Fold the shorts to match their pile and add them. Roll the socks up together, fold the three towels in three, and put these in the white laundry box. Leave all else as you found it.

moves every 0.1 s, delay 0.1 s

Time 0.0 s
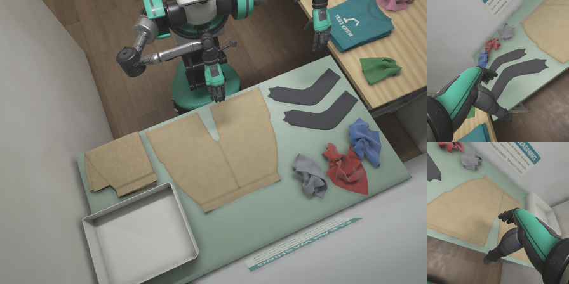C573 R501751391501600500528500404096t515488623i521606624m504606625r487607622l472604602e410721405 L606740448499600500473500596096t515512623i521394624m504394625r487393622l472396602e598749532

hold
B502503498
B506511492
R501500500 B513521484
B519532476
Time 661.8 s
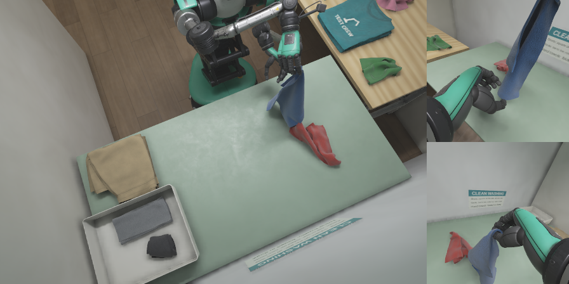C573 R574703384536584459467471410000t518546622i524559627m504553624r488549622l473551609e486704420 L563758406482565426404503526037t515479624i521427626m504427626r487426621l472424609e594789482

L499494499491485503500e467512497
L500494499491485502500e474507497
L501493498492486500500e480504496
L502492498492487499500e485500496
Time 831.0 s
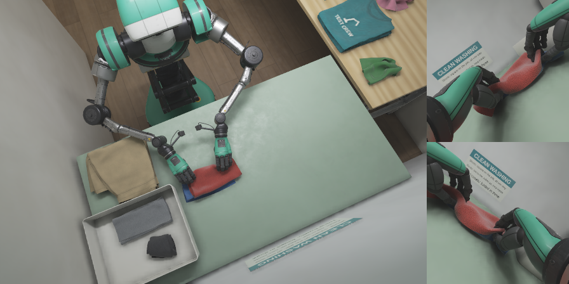C573 R469789296541576449548435441003t516543621i521561625m503562625r487558622l473559609e357769367 L502790309505576436494565576008t517457621i522434626m504433625r487435622l472437609e539756433

R500499499m501490496 Lr500504499
hold
hold
Rt502524488m500490496r500499499
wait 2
Ri499481493m501489496r500499500l500499500
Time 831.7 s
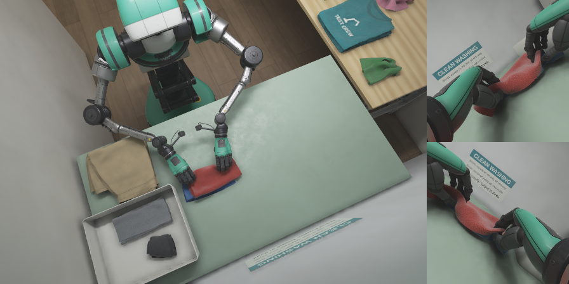C573 R469789295541576449548435441003t517543621i522560625m504561626r487556622l473557609e358769366 L502789309505576436494565576008t517457621i522434626m504433625r487436622l472437609e539756433

hold
Ri498481493
Rt502525487m500489495r500498500
Rl499499500
Rt503526487i499481492m501489495
Rl500499500
R500499500501500500500m501488495 L500499500
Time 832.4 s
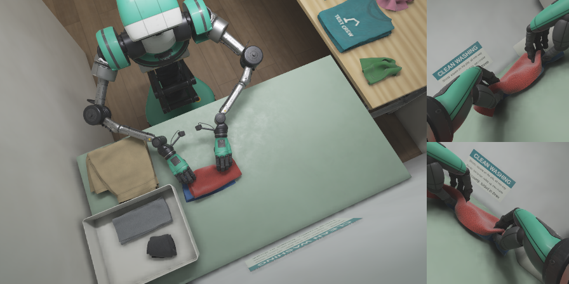C573 R469789295541576449548435441003t516543622i521560625m503561626r487554622l472556609e358769366 L502789309505576436494565576008t517457621i522434626m504433625r487436622l472437609e539756433

R501495499503500502500 L501496498503500500500
R501491497504500504500 L501491497506500500500
R501489496505500505500t502526486i497480492r500499500 L501489496507500500500
R501489497506500504500l500499500 L501489497507500500500l500501500
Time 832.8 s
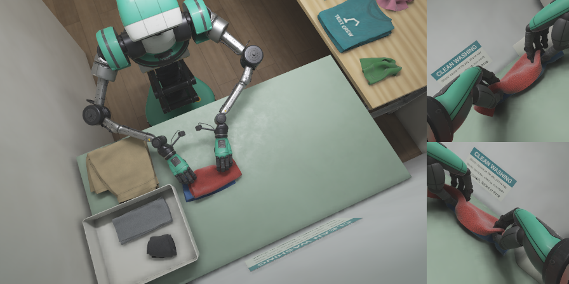C573 R469787295539579452550438439002t518543622i523560625m504561626r487554622l473555609e358766365 L502787308505579439494562578008t517457621i522434626m504434625r487436622l472437609e539753432

R501488498506501504500 L501489497507500500500r501504499
R501488497506501505500t502527486 L500488497507500501500m500510497e498477493
R501489497505500505500r501499500 L500488497507500501500t502476488
R501489497505500504500m500488495 L501488497507500500500i499520493
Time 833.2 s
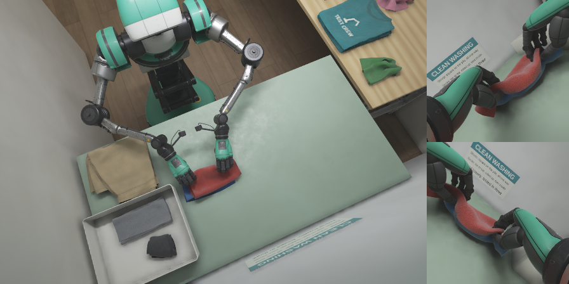C573 R470784294534584457552445435002t518542622i524559625m504560626r487554622l473555609e360759362 L503784307504584446493555583008t518458621i522434625m504434625r487437622l472438609e538745429

R501493499 L501493499t502475487r500504499
L500497500502500500500l500501500
R500499501500500501500m501488494 L500500501i498520493
Rt502528485
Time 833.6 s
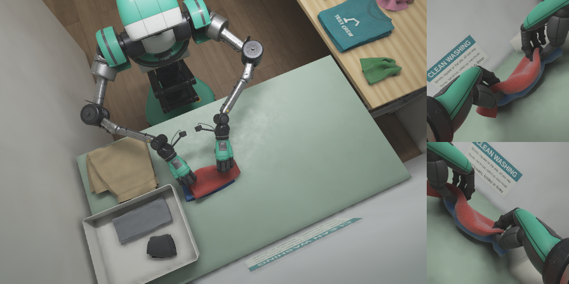C573 R470780293530587462555452432002t518542622i524559625m504560626r488553622l473555609e362756360 L503780306504588452493548587008t518459622i522435625m504435625r487438622l472438609e538740427

Lm500509496
R500500500 Lt502474487
hold
hold
Lm501510497
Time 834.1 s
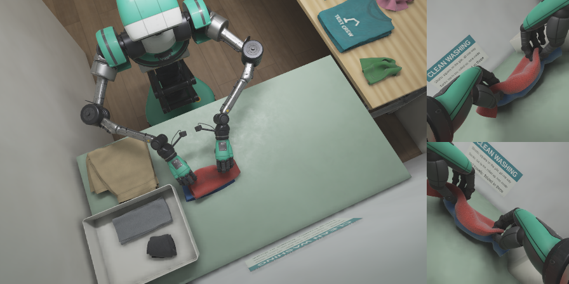C573 R470780293530588462555452432002t518542622i524559625m505560626r488553622l473555609e362756360 L503780306504588452493548588008t517459622i521436626m504436625r487438622l472439609e538740427

Lt502473486
Lm501510496r500504499
Li500521493l500501500
R500500501 L500500500
R499505501501500500500 L500505501
R499510502 L499510502501500500500t502472486m500510496
R498513503501500501500 L498513503r501504499
R498512505501500501500e498500500 L498512504502500500500
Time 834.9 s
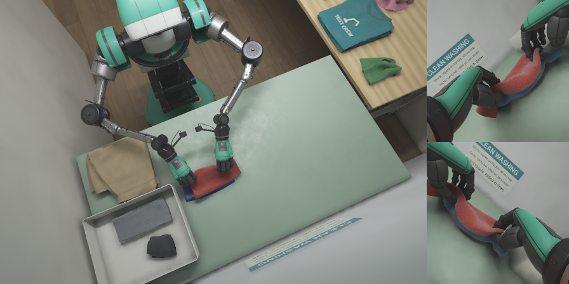C573 R470783294530588463555453431002t518542622i524559625m505560626r488553622l473555609e362757361 L503783307504588453493547588008t518459623i522436626m504436625r487439622l472440609e538741427

R497511506502500502500e497499500 L497511507503500500500i498521492
R497509508503500502500 L497510508503500500500l501501500
R497506510503500502500 L496507510503500500500
R496503511502500502500 L495503511
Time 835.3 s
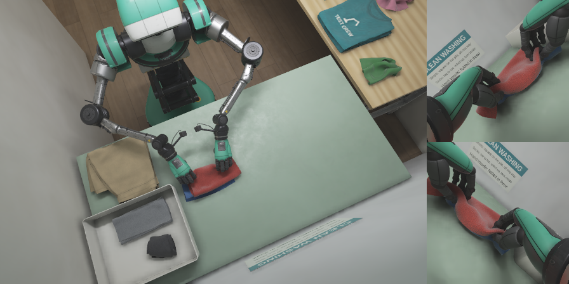C573 R469788296528590466556456430002t518542622i524559625m505560626r488553622l473555609e361757361 L502788309504590456493544589008t518459623i522436626m504436625r487439622l472441609e538742427

R495501512 L495501512502500500500r501507498
R495501512502500501500m500488495 L495501512502500501500
R495501513502500501500 L495501513503500501500e504495505
R495500514502500502500 L494501514m501510496e504495505
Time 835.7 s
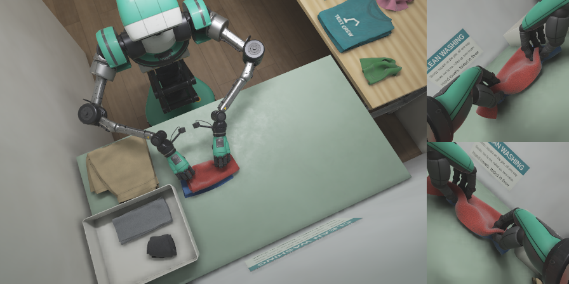C573 R467788301526591467557458429002t518542622i524559625m504560626r488553622l473555609e358757362 L500788314503591458493542590008t518459623i522436626m504436625r487440622l473441609e539742430

R494500514 L494500514502500500500
R494500514502500501500 L494501514502500500500t502471485
R496501509 L496501509m500510496
hold
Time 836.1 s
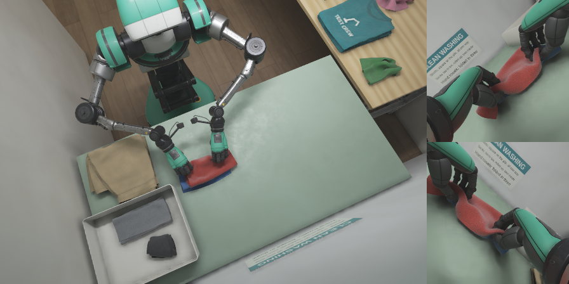C573 R464788307525592469557461428002t518542622i524559625m504560626r488553622l473555609e355757363 L497788320503592460493540591008t518459623i522437626m505436625r488440622l473441609e541741432

hold
R500500500 L500501500
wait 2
R501496499 L501497499
R501490498 L501491498
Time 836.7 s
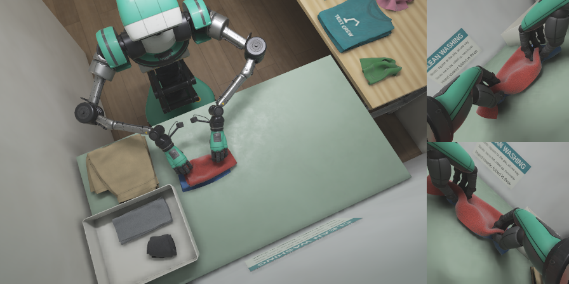C573 R464788307525592470557461428002t518542622i524559625m504560626r488553622l473555609e355757363 L497788320503592461493540592008t518459623i522437626m504437625r488441622l473441609e541741432

R502486497499500500500 L502487496
R502484496 L502485496499500499500r500506498
R502485495499500499500 L502485495
R501485495 L502485495499500500500
